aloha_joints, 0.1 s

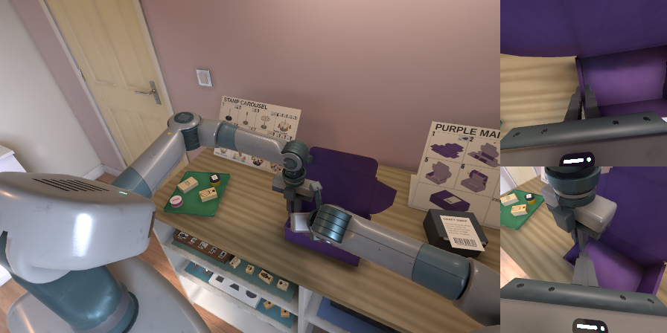R joints 83 35 -86 132 -128 66 -116, 555 7 103, 45 51 -73, 65 -75 -11, 0. L joints 95 23 -100 99 93 -82 85, 594 66 42, 0 0 -100, 17 -98 0, 8. Torso joints 664. Base. Camera 75 -257 755, 57 54 -62, 63 -77 -10
[1.656, 0.410, -1.737, 1.736, 1.624, -1.429, 1.490, 0.06, 1.450, 0.618, -1.507, 2.296, -2.238, 1.144, -2.031, 0.00, 0.664, 0.000, 0.000, 0.000]

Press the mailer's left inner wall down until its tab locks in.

[1.650, 0.411, -1.740, 1.737, 1.618, -1.422, 1.490, 0.06, 1.373, 0.537, -1.524, 2.287, -2.413, 1.118, -2.007, 0.00, 0.664, 0.000, 0.000, 0.000]
